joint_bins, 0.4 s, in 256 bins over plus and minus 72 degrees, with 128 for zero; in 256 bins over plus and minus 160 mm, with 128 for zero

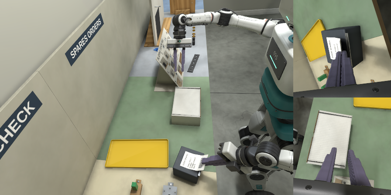R joints 96 30 -80 68 -67 85 -50, 568 -88 239, 0 50 -87, 100 0 0, 27. L joints 91 106 -104 130 -108 37 -76, 431 389 114, 66 -19 -72, -69 20 -69, 0. Torso joints 386. Base. Camera 499 795 891, 23 -69 -69, -97 -18 -14

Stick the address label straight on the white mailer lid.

128 128 128 128 128 128 128 54 139 127 138 133 137 147 131 0 128 128 128 128
